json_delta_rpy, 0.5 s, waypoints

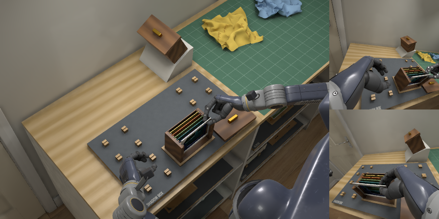R 450 -61 947, 8 76 -65, 100 -9 2, 2, tips 15 38 124, 24 55 125, 5 56 125, -10 38 59, -21 40 52. L 451 211 979, 4 -79 -61, -100 -3 -3, 23, tips 15 -28 125, 24 -66 125, 6 -66 125, -9 -40 66, -21 -39 59. Base. Camera 2 566 2047, 43 -40 -81, -68 -74 1

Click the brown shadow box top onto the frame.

{"right": {"position": {"x": -4.0, "y": -35.7, "z": 26.2}, "rotation": {"roll": -7.7, "pitch": 0.1, "yaw": -0.1}, "grip": 0.28, "thumb": {"thumb_x": 0.0, "thumb_y": -12.0, "thumb_z": 0.0}, "index": {"index_x": 0.0, "index_y": 13.0, "index_z": 0.0}, "middle": {"middle_x": 1.0, "middle_y": 11.9, "middle_z": 0.7}, "ring": {"ring_x": 0.0, "ring_y": 0.9, "ring_z": 4.4}, "little": {"little_x": 0.0, "little_y": -1.2, "little_z": 5.3}}, "left": {"grip": 0.25, "thumb": {"thumb_x": 0.1, "thumb_y": 0.0, "thumb_z": 0.0}, "index": {"index_x": 0.5, "index_y": -0.1, "index_z": 0.0}, "middle": {"middle_x": 0.0, "middle_y": 0.1, "middle_z": 0.0}, "ring": {"ring_x": 0.0, "ring_y": 0.1, "ring_z": -0.1}, "little": {"little_x": 0.4, "little_y": -0.1, "little_z": -0.3}}, "base": {"forward": -0.3, "left": -0.2, "turn_left": 0.0}}
